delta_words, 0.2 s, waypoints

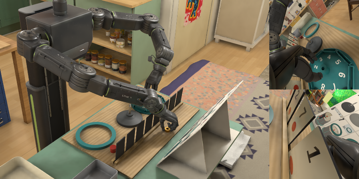R 186 922 1156, 0 100 0, 99 0 17, 21, tips 12 20 105, 20 52 106, 5 54 106, -8 34 56, -18 33 50. L 110 863 1367, 0 100 0, 54 0 84, 35, tips 13 -15 104, 20 -63 105, 5 -63 105, -8 -34 56, -18 -33 50. Base. Camera 943, 2 53 85, 100 -4 0

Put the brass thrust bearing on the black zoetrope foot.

R down 1 close 17t502520495i499493498m500492497r500500497l500500498 L right 0 open 1t500500500i500500500m500500500r500500500l501500500 B500500500
